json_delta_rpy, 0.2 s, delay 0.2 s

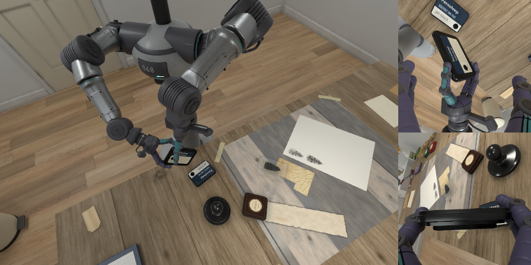R 368 163 168, 4 89 -45, 63 -37 -68, 62, tips 0 -39 96, 8 33 97, -8 37 97. L 364 206 252, 6 -9 -99, 100 -2 6, 83, tips 0 50 96, 8 -49 97, -8 -49 97. Camera 573 353 685, -50 -23 -84, -32 95 -7

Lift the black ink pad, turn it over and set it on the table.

{"right": {"position": {"x": 0.3, "y": 0.1, "z": -0.2}, "rotation": {"roll": -1.0, "pitch": 20.5, "yaw": -10.4}, "grip": 0.57}, "left": {"position": {"x": -0.9, "y": -6.0, "z": 3.4}, "rotation": {"roll": 6.2, "pitch": -0.2, "yaw": 0.4}}}
